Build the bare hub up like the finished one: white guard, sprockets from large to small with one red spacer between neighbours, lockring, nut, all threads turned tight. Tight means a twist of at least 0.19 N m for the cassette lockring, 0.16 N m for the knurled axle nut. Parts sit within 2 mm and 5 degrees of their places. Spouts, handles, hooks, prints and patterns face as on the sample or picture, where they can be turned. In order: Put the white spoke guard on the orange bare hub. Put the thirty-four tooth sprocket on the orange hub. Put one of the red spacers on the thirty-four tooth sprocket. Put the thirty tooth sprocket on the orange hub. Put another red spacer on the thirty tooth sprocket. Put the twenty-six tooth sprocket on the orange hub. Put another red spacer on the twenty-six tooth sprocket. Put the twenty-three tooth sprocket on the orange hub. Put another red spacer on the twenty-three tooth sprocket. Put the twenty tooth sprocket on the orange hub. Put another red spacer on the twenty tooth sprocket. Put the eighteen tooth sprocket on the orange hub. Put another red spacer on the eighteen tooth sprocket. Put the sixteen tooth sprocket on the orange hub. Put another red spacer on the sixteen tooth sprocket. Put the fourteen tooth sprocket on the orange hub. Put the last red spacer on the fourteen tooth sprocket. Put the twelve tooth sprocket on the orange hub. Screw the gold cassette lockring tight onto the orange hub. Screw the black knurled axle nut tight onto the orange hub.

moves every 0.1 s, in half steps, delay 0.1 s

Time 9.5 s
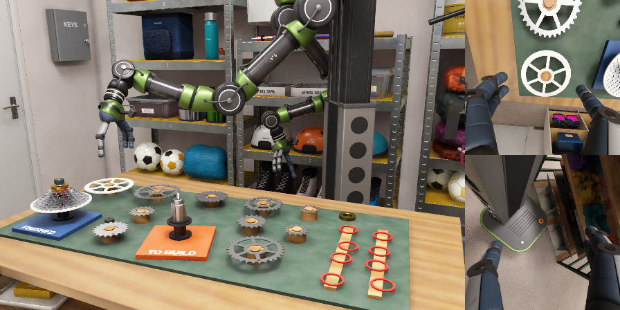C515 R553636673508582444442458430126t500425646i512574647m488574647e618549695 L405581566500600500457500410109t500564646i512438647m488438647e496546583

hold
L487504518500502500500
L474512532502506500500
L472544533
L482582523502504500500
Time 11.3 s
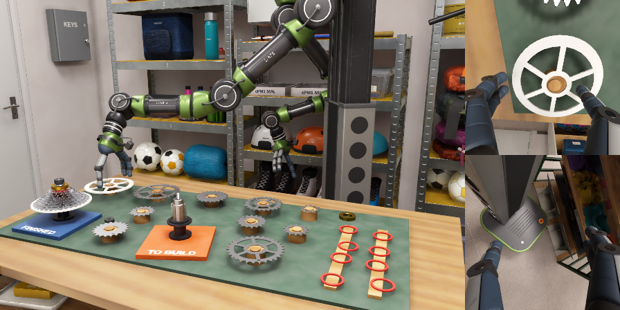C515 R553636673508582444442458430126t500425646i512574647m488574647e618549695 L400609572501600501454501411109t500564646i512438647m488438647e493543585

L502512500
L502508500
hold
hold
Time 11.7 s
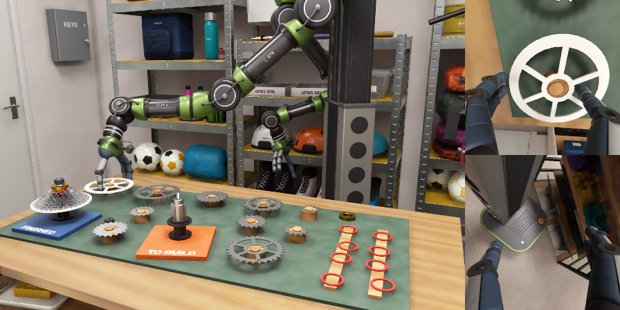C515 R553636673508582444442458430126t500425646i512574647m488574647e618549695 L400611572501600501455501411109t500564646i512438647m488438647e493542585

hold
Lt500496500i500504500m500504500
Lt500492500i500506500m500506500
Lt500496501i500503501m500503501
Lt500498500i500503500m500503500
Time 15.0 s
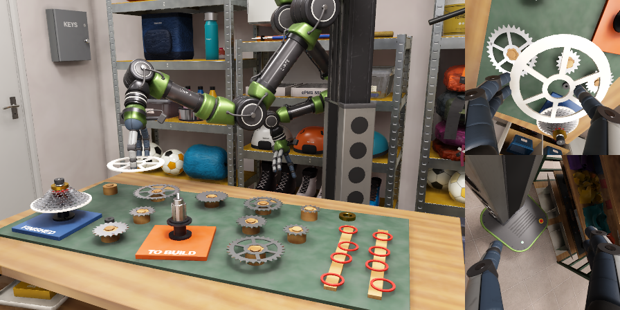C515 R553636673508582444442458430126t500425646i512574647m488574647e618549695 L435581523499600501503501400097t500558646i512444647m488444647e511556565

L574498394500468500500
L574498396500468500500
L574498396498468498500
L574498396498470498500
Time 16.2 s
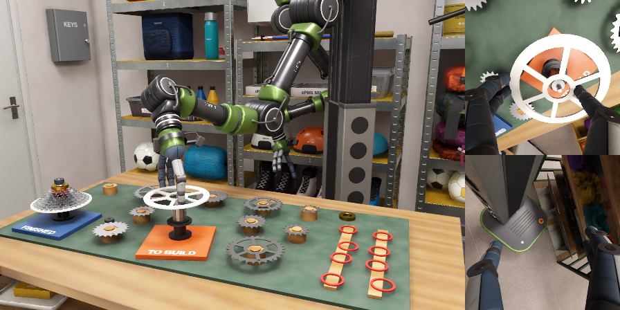C515 R553636673508582444442458430126t500425646i512574647m488574647e618549695 L462590484499600501542501409097t500558646i512444647m488444647e521557550

L502498502
hold
L504500501
L506504503
L508508503
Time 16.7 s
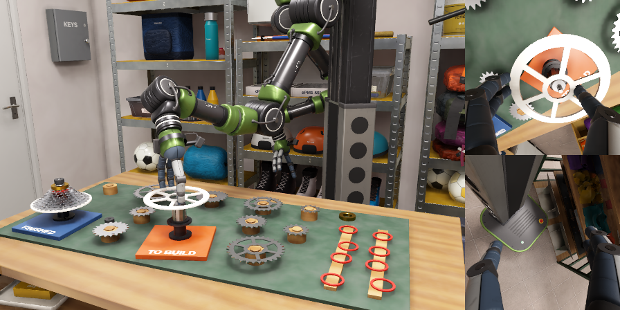C515 R553636673508582444442458430126t500425646i512574647m488574647e618549695 L462591484499600501542501409097t500558646i512444647m488444647e521557550

L506512503
L504512503
L504514503
L502514502
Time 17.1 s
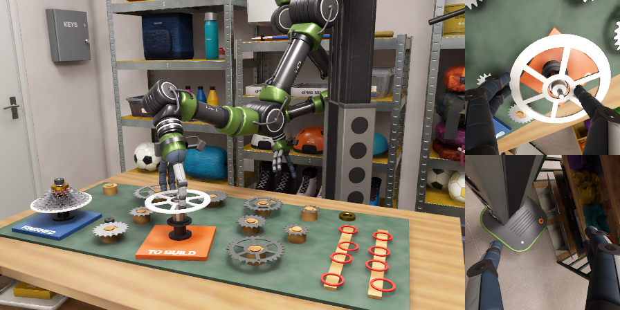C515 R553636673508582444442458430126t500425646i512574647m488574647e618549695 L463593484499600501542501409097t500558646i512444647m488444647e522558551

L502522502
L502530502
L502536502
L502536502
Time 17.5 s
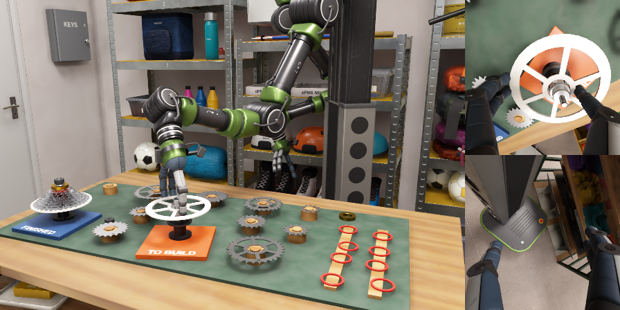C515 R553636673508582444442458430126t500425646i512574647m488574647e618549695 L463598484499600501542501409097t500558646i512445647m488444647e523558551

L502528502
L502520502t500496500i500503500m500503500
Lt500499500i500501500m500501500
Lt500501500i500499500m500499500
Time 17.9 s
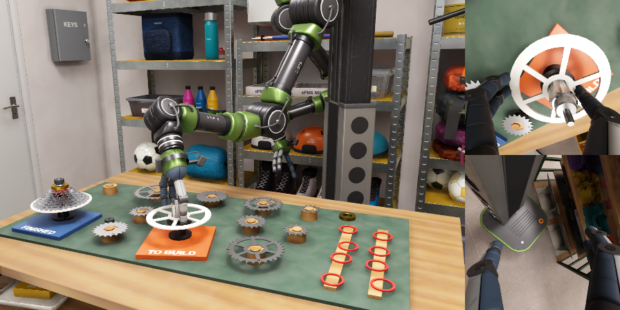C515 R553636673508582444442458430126t500425646i512574647m488574647e618549695 L463603484499600501542501409098t500559646i512444646m488444646e523559552

Lt500502500i500498500m500498500
L502498500t500503500i500496500m500496500
Lt500504500i500496500m500496500
Li500496500m500496500
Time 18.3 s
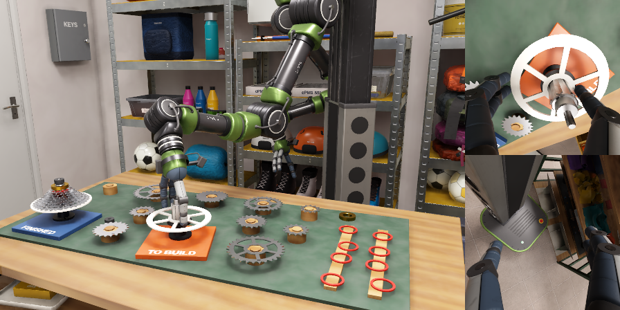C515 R553636673508582444442458430126t500425646i512574647m488574647e618549695 L463603484499600501542501409104t500562646i512441647m488441647e523559552

Lt500501500i500497500m500497500
hold
Li500498500
Li500499500
hold
Lt500501500
hold
L502492502
L502464502
L502430502
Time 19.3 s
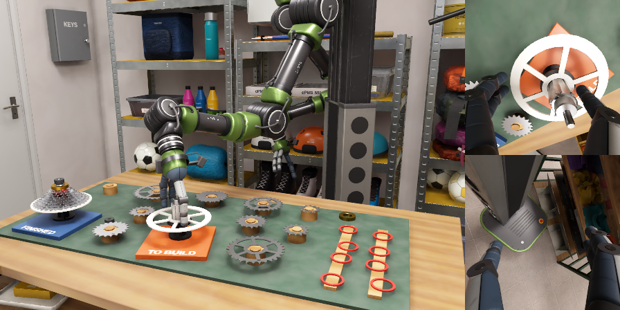C515 R553636673508582444442458430126t500425646i512574647m488574647e618549695 L463601484499600501542501409109t500564646i512438647m488438647e523559552

L495398505501498504500
L484388511502492511500t500496500i500503500m500503500
L455412522505476527500t500497501
L429450534509462542500t500497500
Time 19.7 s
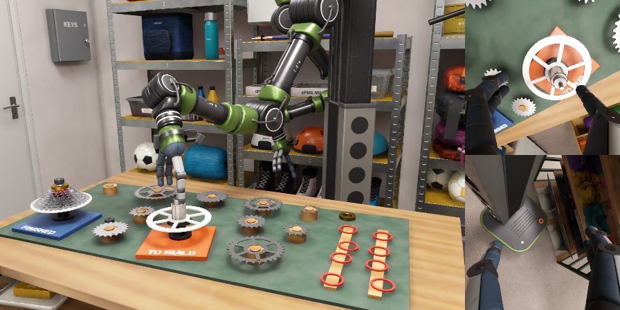C515 R553636673508582444442458430126t500425646i512574647m488574647e618549695 L459584485492600502547505412105t500562646i512440647m488440647e520556550

L413480541511450553500t500498500i500502500m500502500
L411490543513446553500t500494501i500504501m500504501
L417490542517444552500t500499500i500502500m500502500
L424488539520442548500t500501500i500499500m500499500
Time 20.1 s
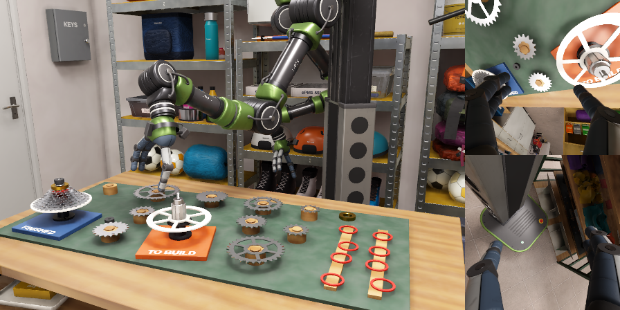C515 R553636673508582444442458430126t500425646i512574647m488574647e618549695 L443581492461592501567529431098t500558646i512443647m488443647e518556551

L430486536522440545500
L437484535523440541500i500498500
L443484534526440537500
L451484532528438534500
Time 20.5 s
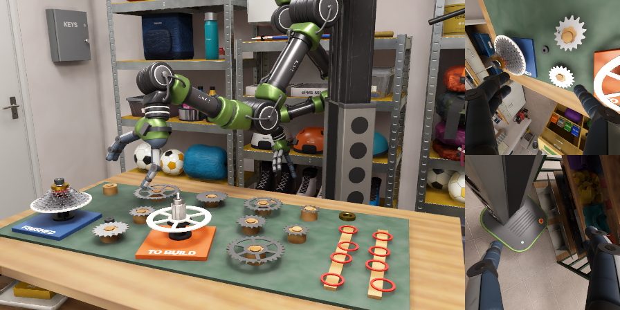C515 R553636673508582444442458430126t500425646i512574647m488574647e618549695 L430579498440579494575555463102t500560646i512441647m488441647e517556553

L460486531531436530500
L466488530532436526500
L470488529533438522500
L473488528533438520500
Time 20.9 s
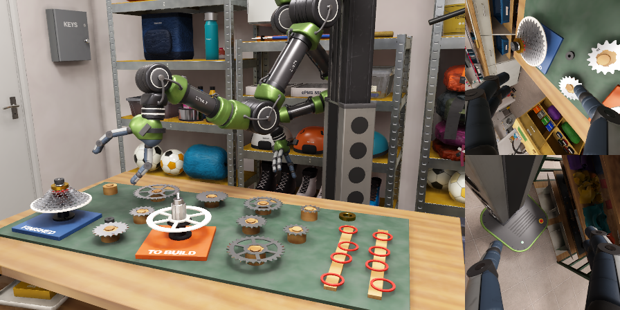C515 R553636673508582444442458430126t500425646i512574647m488574647e618549695 L423577503431571483571570504102t500560646i512440647m488441647e517556554

L477490528535438519500
L482494529536438515500
L490498533539438511500
L495500536539438507500
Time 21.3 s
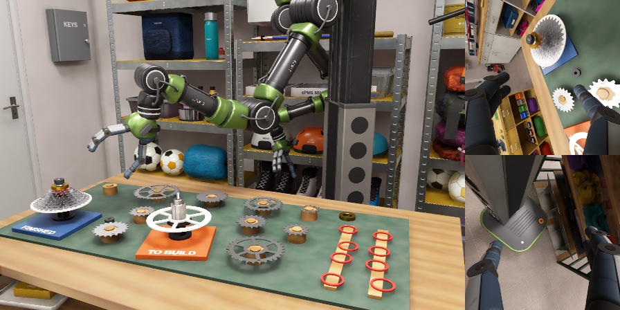C515 R553636673508582444442458430126t500425646i512574647m488574647e618549695 L419576508433569472555571544102t500560646i512440647m488441647e516556556

L501504541540438503500
L504506545543440500500
L511512551543440496500
L516514558547442490500
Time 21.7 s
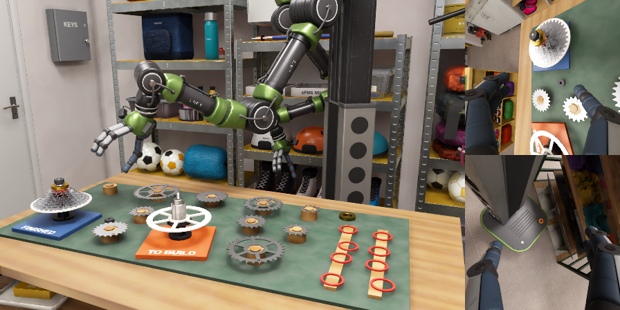C515 R553636673508582444442458430126t500425646i512574647m488574647e618549695 L419577515444576467531556577102t500560646i512440647m488441647e515557558

L523520565548444484500
L528524570548446480500
L537534578547446474500
L546542584547448468500
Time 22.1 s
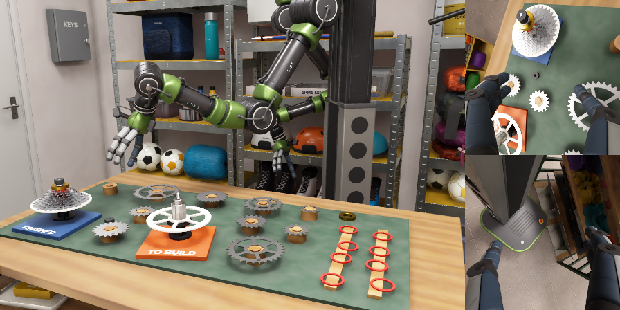C515 R553636673508582444442458430126t500425646i512574647m488574647e618549695 L424582527464590476506528596102t500560646i512440647m488441647e515557560

L554556583544456461500
L561568578540464459500
L564584563530480459500
R502500500 L561590544519494465500
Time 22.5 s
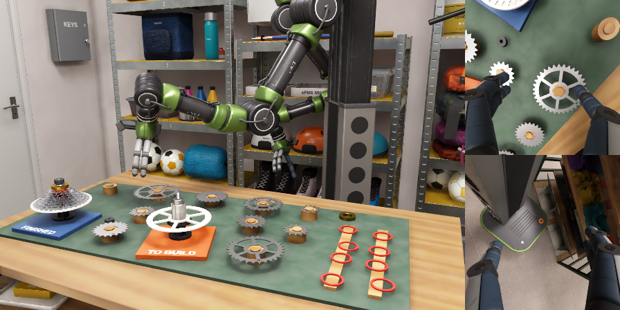C515 R553636673508582444442458430126t500425646i512574647m488574647e618549695 L434594541491599493487505599102t500560646i512440647m488441647e518559562

L544580524510502477500
L524562511
L509534504
L502514500
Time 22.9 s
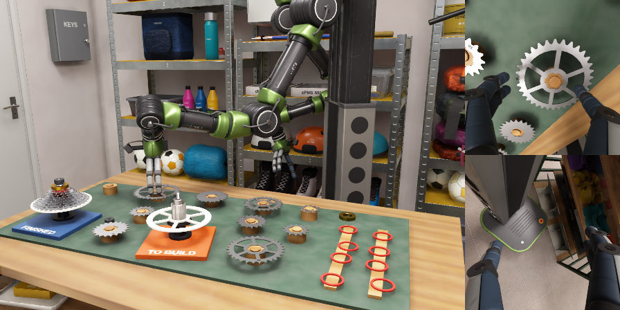C515 R553636673508582444442458430126t500425646i512574647m488574647e618549695 L440606545501600498488502599102t500560646i512440647m488441647e520561563

hold
hold
hold
L502506500
L502516500
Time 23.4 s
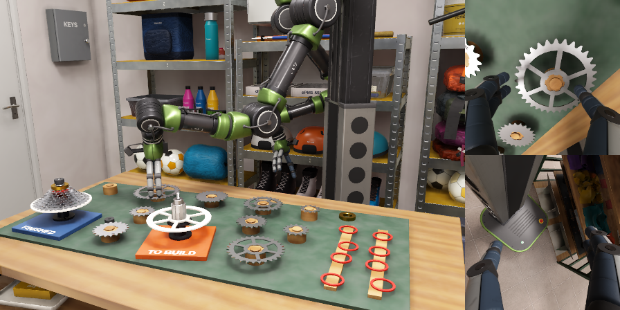C515 R553636673508582444442458430126t500425646i512574647m488574647e618549695 L439607544500600498488502599102t500560646i512440647m488441647e520561563

L502520502
L502520502
L502514502
hold
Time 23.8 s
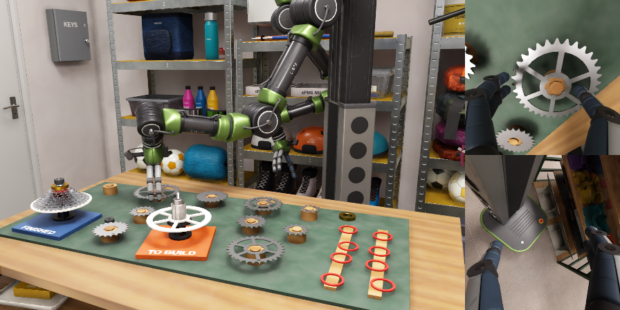C515 R553636673508582444442458430126t500425646i512574647m488574647e618549695 L439611545501600498488502599102t500560646i512440647m488441647e520561563

L502502500
hold
Lt500493500i500508500m500508500
Lt500500499i500501500m500501500
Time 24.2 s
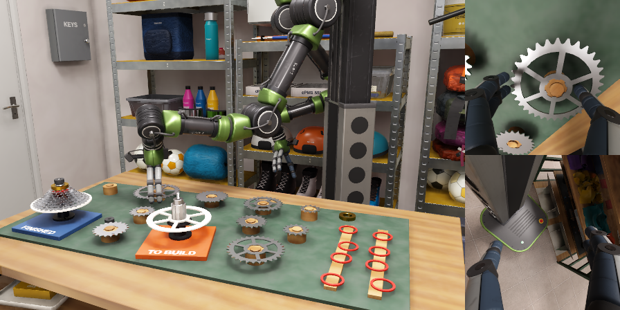C515 R553636673508582444442458430126t500425646i512574647m488574647e618549695 L439611545500600498488502599101t500559646i512442647m488442647e520561563

Lt500496500i500503500m500504500
Lt500496500i500504500m500505500
Li500504500m500504500
Lt500496500i500504500m500505500
Lt500500499i500499500m500501500
Lt500497500i500502500m500503500
Lt500494500i500504500m500505500
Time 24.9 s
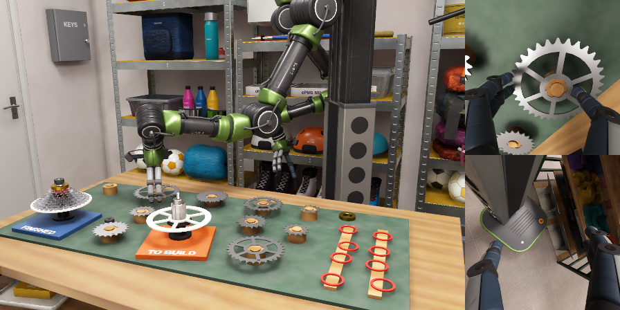C515 R553636673508582444442458430126t500425646i512574647m488574647e618549695 L439611544500600498488502599090t500554645i512447647m488447646e520561563

Li500505500
Lt500493500i500505500m500506500
Li500506500m500506500
Lt500493501
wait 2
L502484502
L500466500
L487434494497498508500
L472408485493498517500
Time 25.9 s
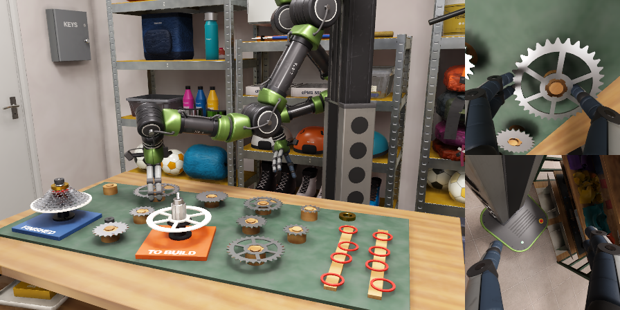C515 R553636673508582444442458430126t500425646i512574647m488574647e618549695 L439608544500600498488502599090t500554645i512448647m488448646e519560563

L457394468487504528500
L448396452479514535500
L443406435468526539500
L443416424460536541500
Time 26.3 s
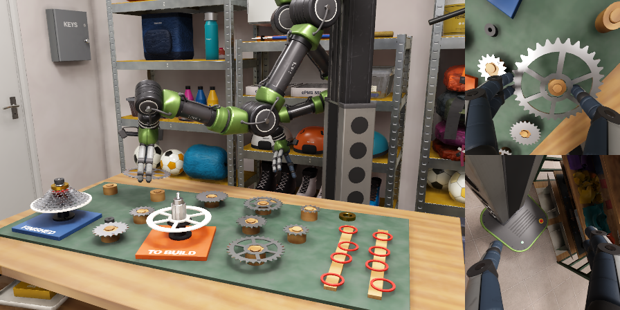C515 R553636673508582444442458430126t500425646i512574647m488574647e618549695 L431591538483598489491510599090t500554645i512448646m488448646e516558561

L450428420456544539500
L458436421453548534500
L467444425452552528500
L474454432451554524500
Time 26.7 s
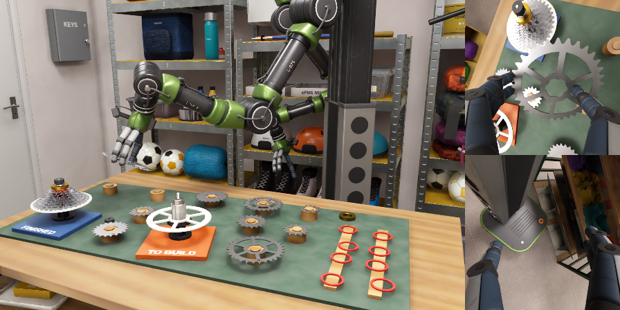C515 R553636673508582444442458430126t500425646i512574647m488574647e618549695 L421578523457586472512536593090t500554645i512448646m488448646e514556558

L481462440450556517500
L485466446451558513500
L493472452452558507500
L498478457455558502500
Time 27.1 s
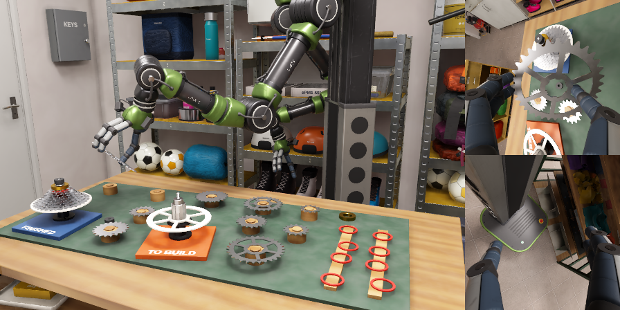C515 R553636673508582444442458430126t500425646i512574647m488574647e618549695 L417572512438571467535563569090t500554646i512448646m488448646e515556556

L505486462456558496500
L510492467457560492500
L518498471460562487500
L523502474462562483500
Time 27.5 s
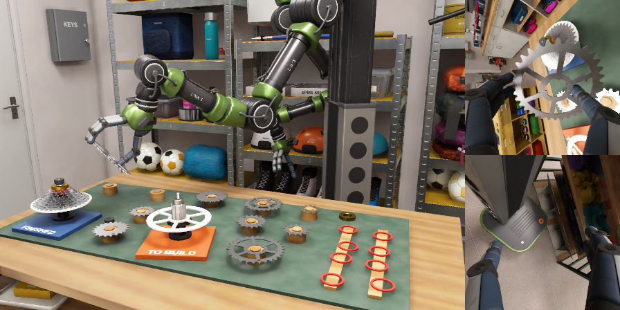C515 R553636673508582444442458430126t500425646i512574647m488574647e618549695 L417569505428565474556576534090t500554646i512448646m488448646e515555554

L531506477465560479500
L537510478466560477500
L544512480468560474500
L549512478469562470500
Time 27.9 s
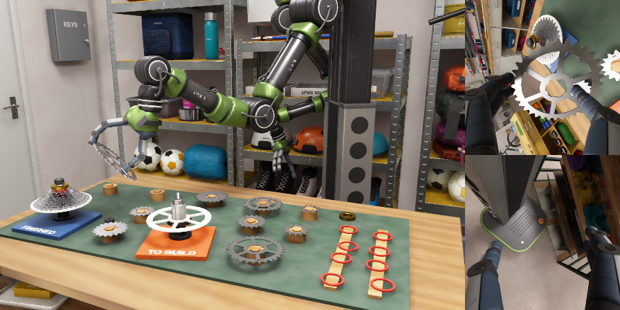C515 R553636673508582444442458430126t500425646i512574647m488574647e618549695 L422571501429569486570571493090t500554646i512448646m488448646e516555552

L553512477471560468500
L556512474472560466500
L562512471474560463500
L569512468475560459500
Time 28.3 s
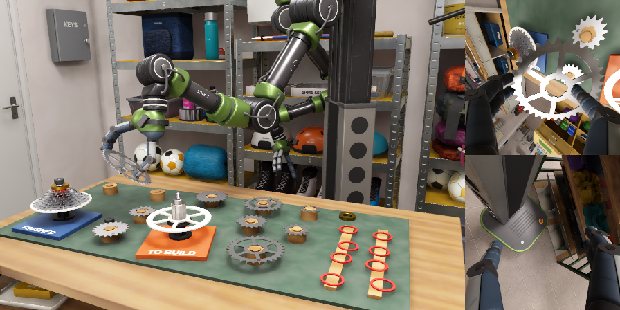C515 R553636673508582444442458430126t500425646i512574647m488574647e618549695 L432574496441581498573552455090t500554646i512448646m488448646e517555550

L578510465478558455500
L584510465480556452500
L590510464483556448500
L594516462485554446500
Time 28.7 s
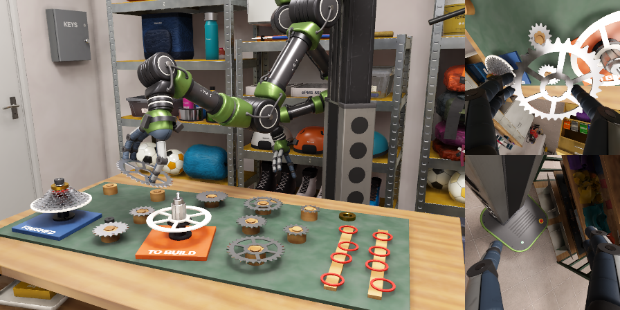C515 R553636673508582444442458430126t500425646i512574647m488574647e618549695 L446577490466594503562525426090t500554646i512448646m488448646e517554549

L590536466489548449500
L579558470492538456500
L552564483495524471500
L526554493
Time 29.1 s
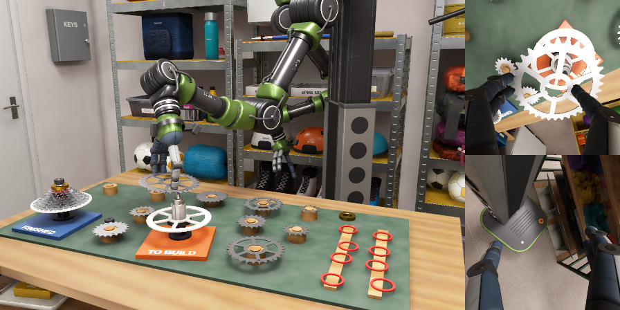C515 R553636673508582444442458430126t500425646i512574647m488574647e618549695 L461585484495600503543505410090t500554646i512448646m488448646e520556549

L508530499
L504514503498500500500
hold
hold
